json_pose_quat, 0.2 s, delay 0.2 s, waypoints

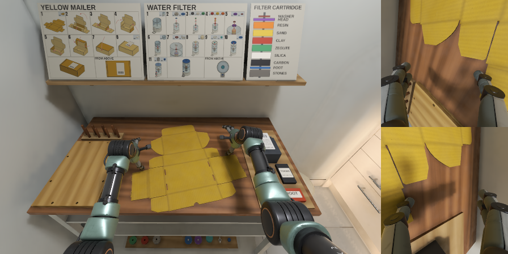R 758 -190 921, 62 19 -76, 78 1 63, 125, tips 0 -70 147, 12 73 146, -12 73 147. L 671 249 917, 58 2 -81, -78 -27 -57, 124, tips 0 68 148, 12 -73 147, -12 -73 147. Base. Head 0 41. Camera 138 0 1563, 75 0 -66, 0 -100 0
{"right": {"position": [0.758, -0.190, 0.921], "rotation": [0.173, 0.640, 0.688, 0.297], "gripper": 0.125, "thumb": [0.000, -0.070, 0.147], "index": [0.012, 0.073, 0.146], "middle": [-0.012, 0.073, 0.147]}, "left": {"position": [0.671, 0.249, 0.917], "rotation": [0.194, -0.759, 0.574, -0.239], "gripper": 0.124, "thumb": [0.000, 0.068, 0.148], "index": [0.012, -0.073, 0.147], "middle": [-0.012, -0.073, 0.147]}, "base": [0.000, 0.000, 0.000], "head": [0.000, 0.720]}

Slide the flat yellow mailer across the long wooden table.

{"right": {"position": [0.700, -0.200, 0.915], "rotation": [0.174, 0.634, 0.691, 0.301], "gripper": 0.126, "thumb": [0.000, -0.078, 0.143], "index": [0.012, 0.073, 0.147]}, "left": {"position": [0.638, 0.240, 0.913], "rotation": [0.183, -0.736, 0.603, -0.246], "gripper": 0.126, "thumb": [0.000, 0.080, 0.143]}, "head": [0.009, 0.724]}
